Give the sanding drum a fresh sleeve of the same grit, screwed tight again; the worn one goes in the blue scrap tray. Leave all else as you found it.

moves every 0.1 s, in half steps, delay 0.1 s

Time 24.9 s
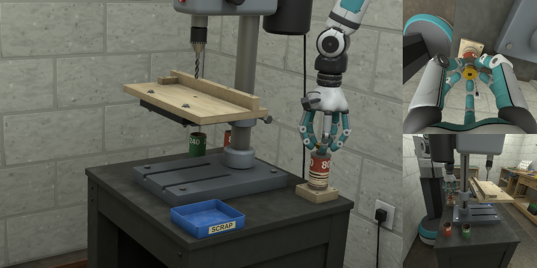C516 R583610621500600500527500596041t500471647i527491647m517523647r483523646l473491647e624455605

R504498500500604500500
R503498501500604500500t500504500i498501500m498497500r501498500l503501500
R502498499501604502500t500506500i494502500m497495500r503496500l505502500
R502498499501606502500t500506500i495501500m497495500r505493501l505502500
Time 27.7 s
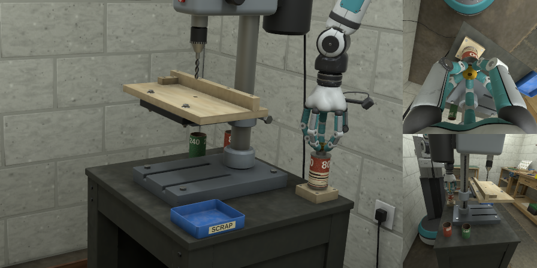C516 R583610621500600500408500461023t500480646i519494646m512516646r488515646l480494646e624455605

R504496500500394500500
R504496500500394500500i490499495m494491494r509492494
R504496500502392499500
R504496500502392499500
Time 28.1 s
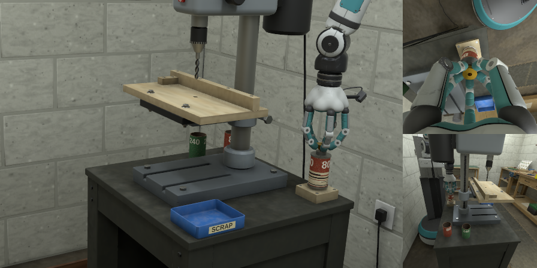C516 R583610621500600500463500407023t500480646i519493646m512516646r489516646l480494646e624455605

R504496500500394500500
R503496501500394500500
R503496501500394500500t500506497i492500496m494493495r507493495l510502495
R503496501500392500500t500503499i496500499m498497498r503497498l504501498
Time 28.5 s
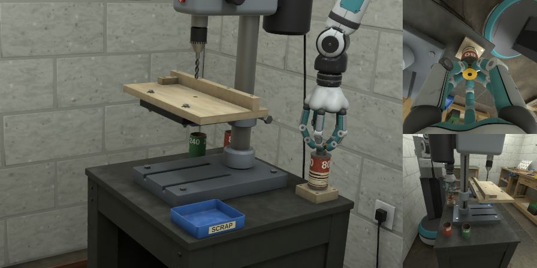C516 R583609621500600500539500408023t500480646i519493646m512516646r489515646l480494646e624455605

R503496501500394500500t500499500i499500500m500501500r499500500l499500500
R503496501500424500500i501500500r500501500
R503498501500466500500m501500500r500501500l499500500
Rt500499500i501499500m501500500r500501500
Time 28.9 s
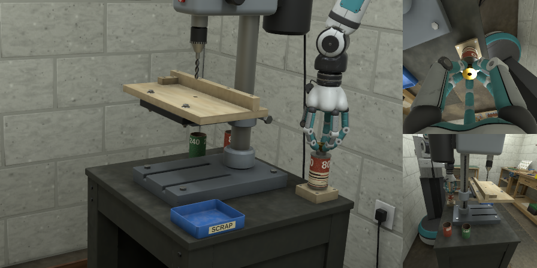C516 R583609621501600500581500441027t500478646i521494646m513517646r487517646l479493646e624455605

Rt500498500i502498500m502502500r499502500l498500500
Rt500494500i506497500m503505500r497506500l495498500
Rm503505500r497506500l495498500
Rt500496500i504499500
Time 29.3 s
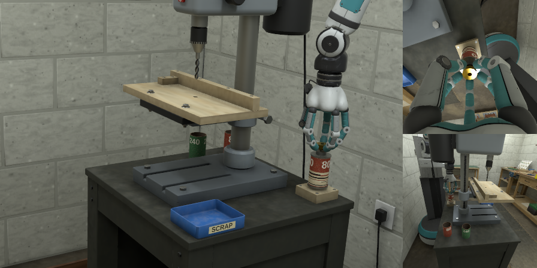C516 R583609621501600500581500441036t500474646i525491646m515520646r485521646l475492646e624455605

R502498499500504500500t500498500m501502500
R502498499500514500500
R503498501501536502500
R504498500501570502500
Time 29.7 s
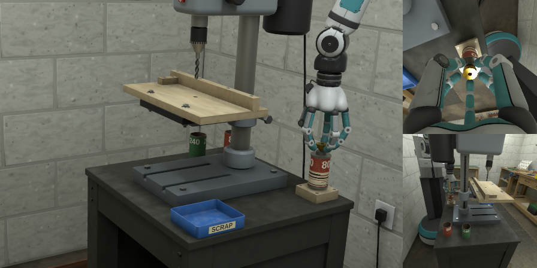C516 R583609621500600500573500432040t500472646i527491646m516522646r484523646l473492646e624455605

R504498500500596500500
R503498501498604501500
R503498501500606500500
R502498499500608500500
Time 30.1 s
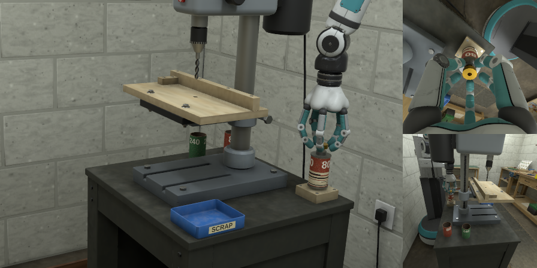C516 R583609621500600500508500400040t500472646i527491646m516522646r484523646l473492646e624455605

R502498499500608500500
R503498501500606500500
R503498501500606500500
R503498501500608500500
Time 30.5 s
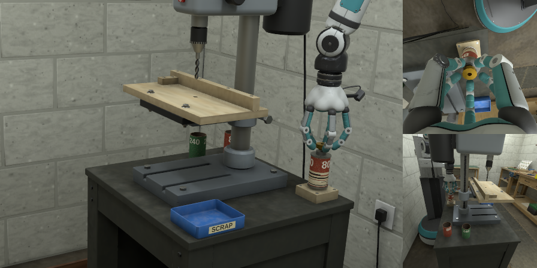C516 R583609621500600500435500424040t500472646i527491646m516522646r484523646l473492646e624455605

R503498501500608500500
R502498499500606500500
R502498499500606500500
R503498501501606502500
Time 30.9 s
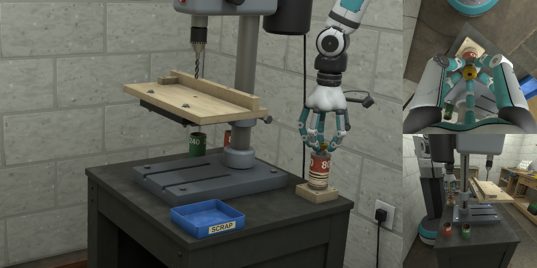C516 R583609621501600500400500493040t500472646i527491646m516522646r484523646l473492646e624455605

R503498501501608502500
R503498501500608500500
R502500499498606501500
R502500499500606500500
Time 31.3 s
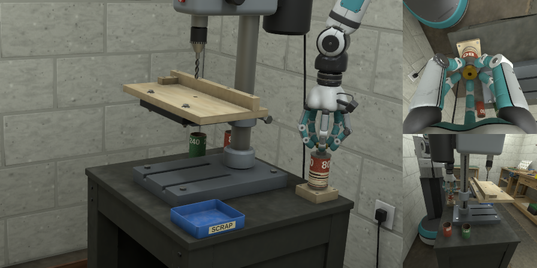C516 R583609621500600500424500566040t500472646i527491646m516522646r484523646l473492646e624455605

R504498500500606500500
R503498501500606500500
R503498501500608500500
R503498501500608500500
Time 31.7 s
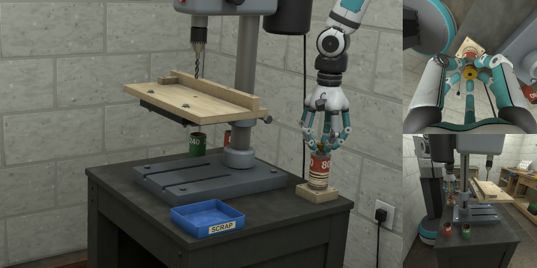C516 R583609621500600500493500600040t500472646i527491646m516522646r484523646l473492646e624455605

R502498499501606502500t500502500i499501500m499499500r501498500l502501500
R502498499501606502500t500506500i495502500m498497500r503495500l504501500
R504498500500608500500t500505500i492503500l504501500
R504498500500608500500t500505500i496501500m498497500l505501500
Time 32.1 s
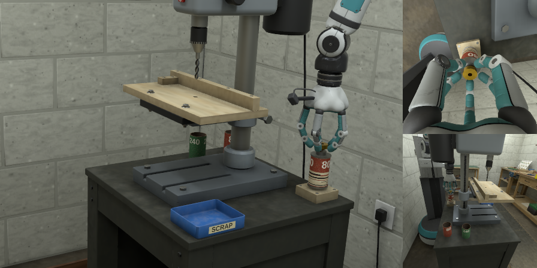C516 R583609621500600500566500575033t500476646i523492646m515520646r486520647l476492647e624455605

R503498501500590500500t500505500i496501500m497497500r503496500l505501500
R502498499500550500500i497501500m497497500r503496500l505501500
R503498501500500500500t500499500m497496500
R503498501500446500500t500503498i497501498m498497498r502496497l503501498
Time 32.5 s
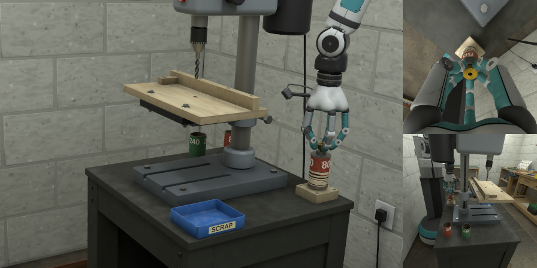C516 R583609621500600500589500545027t500478647i520493647m512518647r488517647l481493647e624455605

R503500501501410502500t500508496i491503495m496493495r505492494l508503495
R502500499501398502500t500512494i486504492m493489493r509489492l513506492
R503498501500396500500r509489493
R503496501500396500500m494489494
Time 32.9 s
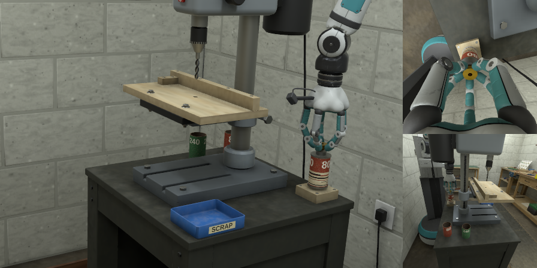C516 R583609621500600500539500592024t500480646i519494645m511517645r488516646l482494645e624455605

R503496501500396500500
R503496501500396500500r508488493
R503496501500396500500m495488494
R503496501500396500500
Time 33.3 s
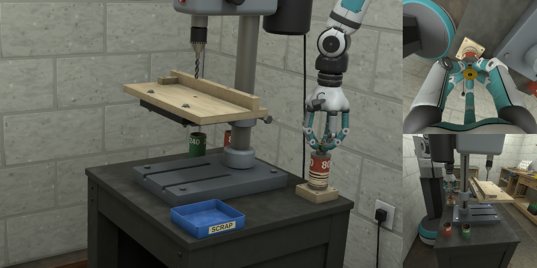C516 R583609621500600500464500593024t500480646i519494645m511517645r488516646l482494645e624455605

R502496499500396500500
R502496499500396500500
R502496499500396500500
R502496499500394500500i487502494l511506494
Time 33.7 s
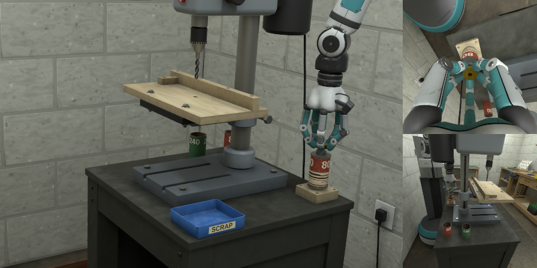C516 R583609621500600500410500543024t500480646i519494645m511517645r488516646l482494645e624455605

R502496499500392500500
R502496499500392500500
R502496499500392500500
R502496499500390500500
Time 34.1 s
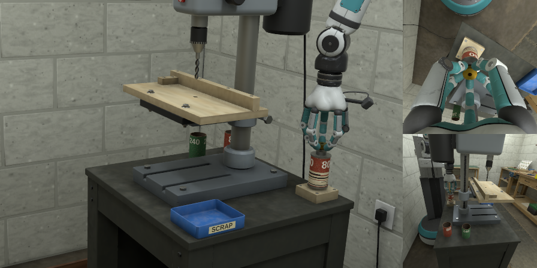C516 R583609621500600500406500466024t500480646i518494646m511517645r488516646l482494646e624455605

R502496499500390500500
R502496499500390500500
R504496498500390500500
R504496498500390500500
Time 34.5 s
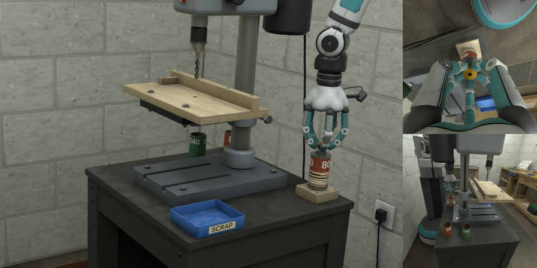C516 R583609621501600500460500408024t500480646i518493646m511516645r488516646l482494646e624455605

R504496498500392500500t500511495i487503493m496489494
R503498501500392500500
R503500501500390500500
R503498501500390500500
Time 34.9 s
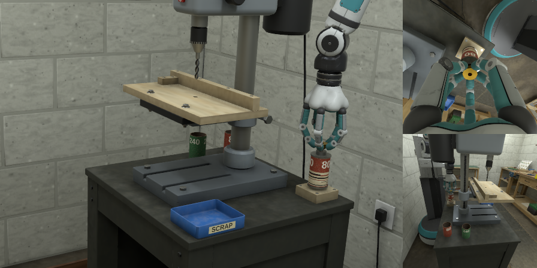C516 R583609621501600500538500408024t500480646i518493646m512516645r489517646l482494646e624455605

R504498500498392501500l512504494
R504496500498424501500
R503494501500466500500
R502492499
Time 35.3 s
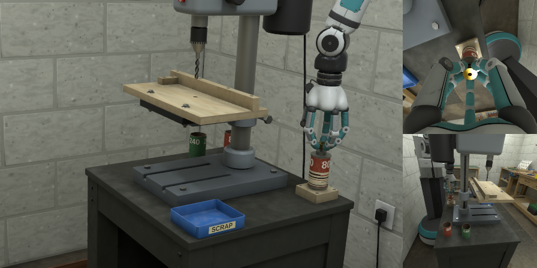C516 R583609621501600500581500441024t500480646i518493646m512516645r489517646l482494646e625455605

hold
Ri487505493r506487493l512503494
hold
R503498501
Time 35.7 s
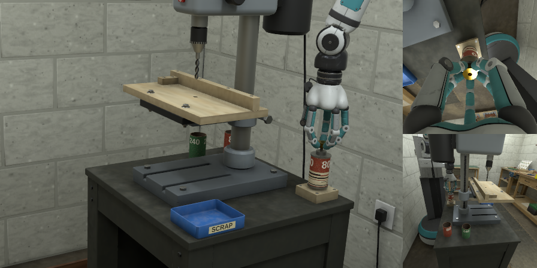C516 R583608621501600500581500441024t500480646i519493646m512516645r489516646l482494646e625454604

R503490501
R502476499
R493472490501502502500
R480476474501506502500
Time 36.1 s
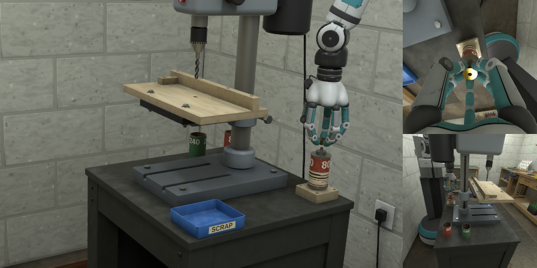C516 R582605620500600500581500441024t500480646i519493646m512516645r488516646l482494646e627452603

R464498457501512502500t500511494m494490494r506487493
R449520444502516504500
R447542438500522504500
R453556438499526503500
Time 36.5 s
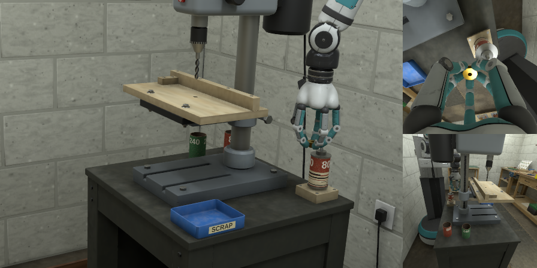C516 R572609609499600501573502432024t500480646i519494646m511516645r488516646l482493646e620456597

R462566443498530501500
R468572448497532499500
R476578456497534499500
R481580462497534499500
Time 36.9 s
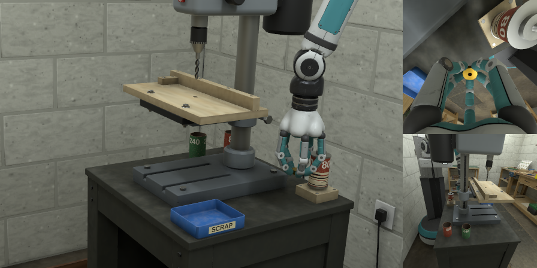C516 R564624598500600501555500417024t500480646i519494646m511516645r488516646l482493646e607469592

R488574473500526500500
R493562484500516500500t500510495i488504493m496491495r506489493l510503494
R499546492498508501500t500505498i494502497m498496498r503495497l505502498
R502532499t500499500i500500501m500500501r500500501l500500501
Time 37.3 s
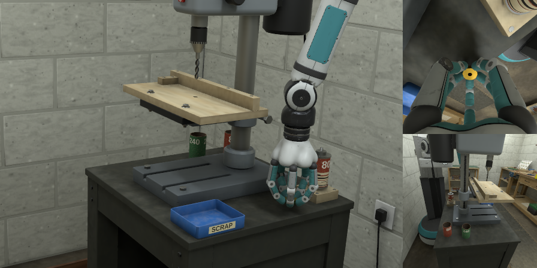C516 R562639594501600500543500410024t500480646i519494646m511517645r488516646l482493646e599481591

R503516501i501500500m501500500r499500500l499500500
R503504501i501500500m501500500r499500500
Rt500499499i501500499m501500499r500500499l499500499
Rt500498499i502499499m501501499r499501499l498499499
Rt500496499i503499499m502503499r498503499l496499499
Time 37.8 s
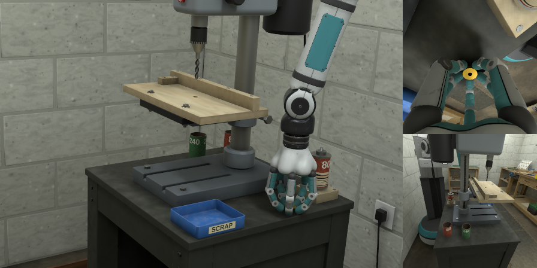C516 R562641594501600500543499410028t500477646i521493646m512518646r487518646l480493646e598483591

Rt500497500i503499500r498503500l497499500
Rm501502501l497499501
R503484501m501501501l498500501
R503466501500502500500t500499501i502500501m502502501
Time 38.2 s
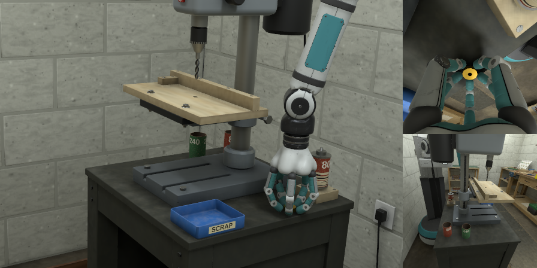C516 R562641594501600500543499410035t500474646i523492646m514521646r485520646l477492646e599482591

R508446508500510500500m501500500
R514432518501522502500t500503499i496501498m498496498r503497498l505502498
R520430526501530502500t500502500i499500501m500499501r500500501l500500501
R523438532500536500500t500502499i497501499m499498499r501499499l502501499
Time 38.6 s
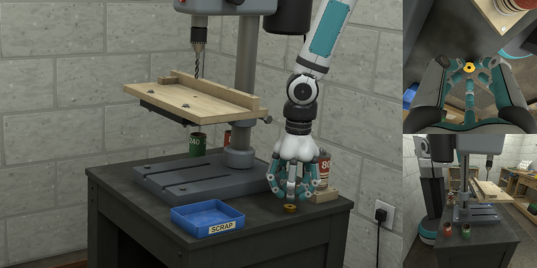C516 R564629596500600500533500406033t500475646i523493645m514520645r486519645l478493646e606471592

R523446533500538500500t500499500i502499501m501502501r498502501l498500501
R523448532500540500500t500499501m500501501r499501501
R523450532501540502500t500500501i501500501m500501501r500501501
R525452533501538502500
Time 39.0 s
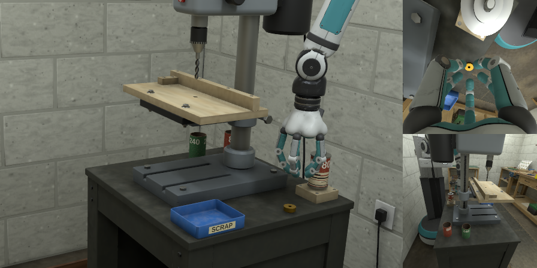C516 R568617603499600500505500400035t500475647i524492646m515521646r485521646l477493646e614462596

R526454534500538500500
R526456534500538500500
R526462534500538500500
R531466535500538500500
